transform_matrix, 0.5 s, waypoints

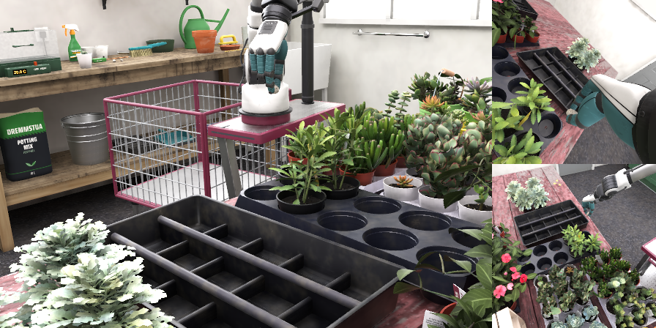R 624 -533 304, 0 3 -100, 19 -98 -3, 3, tips 15 34 125, 16 60 126, 6 44 69, -10 41 61. Camera 1301 -1451 492, -61 73 -30, 78 63 -4
matrix: 0.982 0.190 0.000 0.624 0.190 -0.981 0.033 -0.533 0.007 -0.033 -0.999 0.304; gripper: 0.003; thumb: 0.015 0.034 0.125; index: 0.016 0.060 0.126; middle: 0.006 0.044 0.069; ring: -0.010 0.041 0.061

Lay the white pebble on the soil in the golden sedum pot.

matrix: 0.934 0.351 -0.067 0.733 0.354 -0.934 0.040 -0.462 -0.048 -0.061 -0.997 0.304; gripper: 0.000; thumb: 0.017 0.038 0.124; index: 0.017 0.055 0.125; ring: -0.010 0.041 0.060
